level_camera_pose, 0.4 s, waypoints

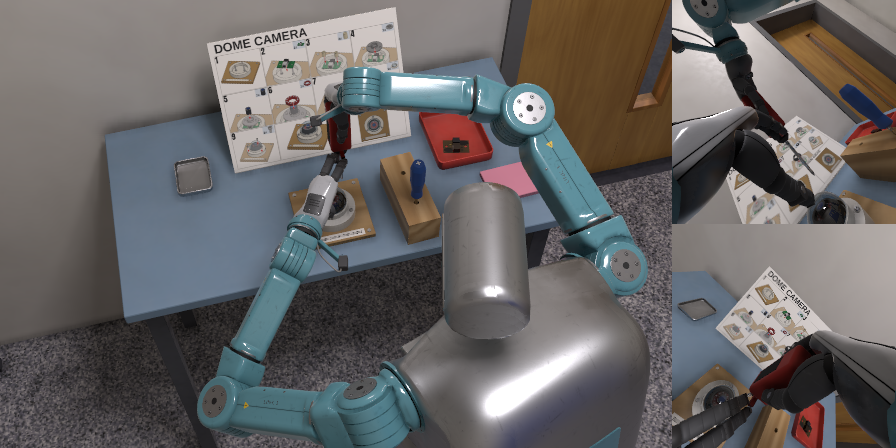R -38 1221 1120, -1 100 -1, -27 1 96, 36, tips 20 22 125, 23 73 125, 6 72 125. L -50 1315 1046, 21 64 74, -18 77 -61, 90, tips 15 6 124, 24 -99 126, 7 -99 125. Base. Camera 1487, -3 81 59, 100 4 0
R490805530499600499473501596036t500500500i500500500m500500500 L487829512521564574482577439090t500500500i500500500m500500500 B500500500

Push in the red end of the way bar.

R491805530499600499473501596021t499529491i498486496m500487496 L487829514521564574482577439091i500499500
